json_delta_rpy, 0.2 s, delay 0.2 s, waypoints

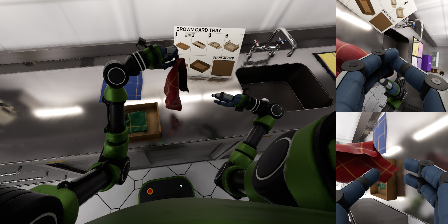R 480 -310 192, 58 69 -43, 3 -54 -84, 31, tips 0 -25 146, 12 23 147, -12 23 147. L 549 -105 407, 47 -73 -51, 0 -57 82, 0, tips 0 5 146, 12 0 146, -12 -5 148. Base. Camera 98 -11 813, 48 -7 -88, -15 -99 0

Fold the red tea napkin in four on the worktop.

{"right": {"position": {"x": 4.8, "y": 25.4, "z": 1.0}, "rotation": {"roll": -10.2, "pitch": -7.4, "yaw": 1.3}, "grip": 0.23, "thumb": {"thumb_x": 0.0, "thumb_y": 1.4, "thumb_z": 0.0}, "index": {"index_x": 0.0, "index_y": -0.5, "index_z": 0.0}, "middle": {"middle_x": 0.0, "middle_y": -0.8, "middle_z": 0.0}}, "left": {"position": {"x": 0.0, "y": 0.1, "z": 0.0}, "rotation": {"roll": 0.0, "pitch": 0.1, "yaw": -0.1}, "thumb": {"thumb_x": 0.0, "thumb_y": -14.3, "thumb_z": -7.4}, "index": {"index_x": 0.0, "index_y": 9.4, "index_z": -4.8}, "middle": {"middle_x": 0.0, "middle_y": 15.0, "middle_z": -7.0}}, "base": {"forward": -0.1, "left": -0.1, "turn_left": 0.0}}
